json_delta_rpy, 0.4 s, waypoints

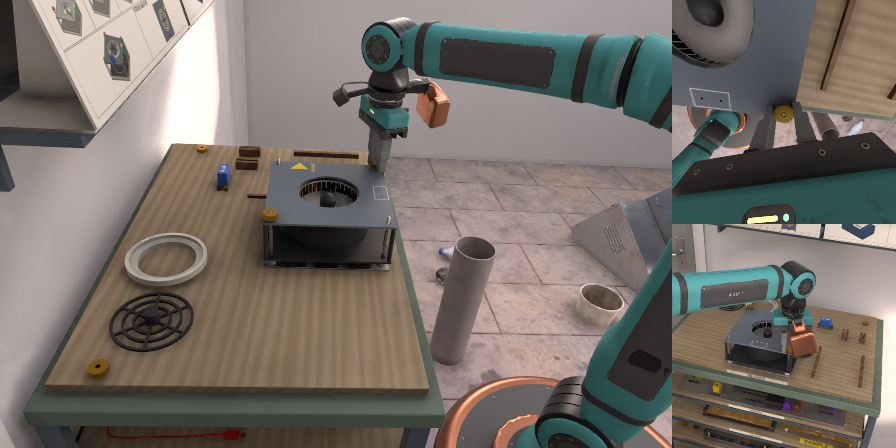R 489 -293 123, 0 0 -100, 47 -88 0, 25. Camera 528 585 560, 3 -83 -56, -99 -8 7

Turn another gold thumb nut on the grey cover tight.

{"arm": {"position": {"x": 0.0, "y": -0.2, "z": 0.7}, "rotation": {"roll": 0.2, "pitch": 0.0, "yaw": -12.3}, "grip": 0.13}}
